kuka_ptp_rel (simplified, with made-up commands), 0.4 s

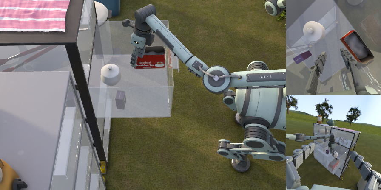R joints 16 36 36 132 -79 79 -12, 457 -240 427, 62 78 -7, 78 -63 -6, 116. L joints 73 8 -55 54 -127 95 23, 731 57 127, 16 -4 -99, -22 -98 0, 50. Torso joints 80. Camera 486 902 1045, 15 -58 -80, -97 -24 -1

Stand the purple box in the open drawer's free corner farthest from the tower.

L: PTP_REL {A1 2.38, A2 2.88, A3 0.06, A4 -6.23, A5 4.18, A6 0.49, A7 -23.19}
